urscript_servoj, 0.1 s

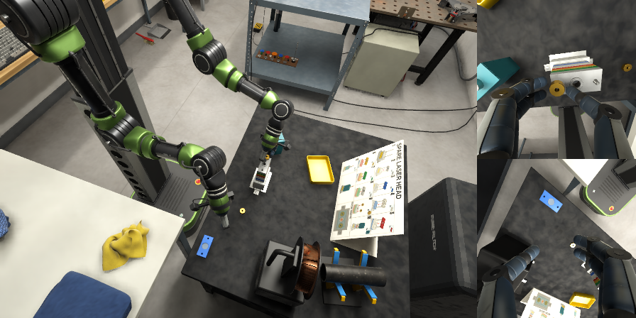R joints 7 3 104 -25 -76 -140, 523 -324 253, -1 0 -100, -67 74 1, 53, tips 0 -36 145, 12 34 146, -12 35 147. L joints -14 29 54 38 -84 86, 602 26 167, 2 4 -100, -24 -97 -4, 29, tips 0 23 145, 12 -23 146, -12 -22 146. Torso joints 844. Base. Camera 660 -607 1054, -16 54 -83, 94 33 4
servoj([0.1290, 0.0570, 1.8120, -0.4410, -1.3309, -2.4487]) # right
rq_move(148) # right
set_thumb([0.000, -0.036, 0.145]) # right
set_index([0.012, 0.034, 0.146]) # right
set_middle([-0.012, 0.035, 0.147]) # right
servoj([-0.2466, 0.5031, 0.9400, 0.6619, -1.4579, 1.4936]) # left
rq_move(197) # left
set_thumb([0.000, 0.023, 0.145]) # left
set_index([0.012, -0.023, 0.146]) # left
set_middle([-0.012, -0.022, 0.146]) # left
set_torso([0.844])
set_base([0.000, 0.000, 0.0000])

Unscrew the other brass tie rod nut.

servoj([0.1294, 0.0560, 1.8137, -0.4404, -1.3313, -2.4493]) # right
set_thumb([0.000, -0.036, 0.146]) # right
set_index([0.012, 0.035, 0.146]) # right
servoj([-0.2663, 0.6603, 0.6734, 0.5309, -1.7194, 0.9132]) # left
rq_move(195) # left
set_thumb([0.000, 0.024, 0.145]) # left
set_middle([-0.012, -0.023, 0.146]) # left
set_base([0.000, 0.000, -0.0001])
